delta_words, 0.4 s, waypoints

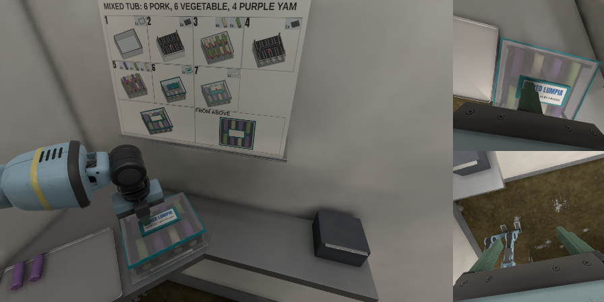R 410 364 62, 0 100 0, 97 0 -24, 110. L -224 489 365, -6 100 8, 86 1 50, 0. Base. Head 14 35. Camera 1387, 0 57 82, 100 0 0

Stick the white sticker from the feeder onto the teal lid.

R right 0 L right 17 down 3 away 9 tipaway 0 B500500500
